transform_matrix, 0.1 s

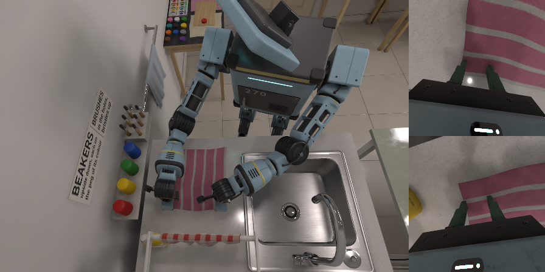R 631 -289 937, 6 -14 -99, -95 -32 -1, 45. L 562 -81 932, 3 -13 -99, -94 -34 1, 45. Base. Camera 730 33 1975, -39 -24 -89, -34 94 -11
right matrix: 0.318 -0.946 0.058 0.631 -0.936 -0.323 -0.136 -0.289 0.148 -0.011 -0.989 0.937; gripper: 0.045
left matrix: 0.337 -0.941 0.032 0.562 -0.933 -0.338 -0.126 -0.081 0.130 0.012 -0.991 0.932; gripper: 0.045
base: 0.000 0.000 0.000

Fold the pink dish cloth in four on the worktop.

right matrix: 0.324 -0.944 0.066 0.630 -0.935 -0.330 -0.132 -0.290 0.146 -0.019 -0.989 0.932
left matrix: 0.337 -0.941 0.032 0.562 -0.933 -0.338 -0.126 -0.081 0.130 0.012 -0.991 0.927
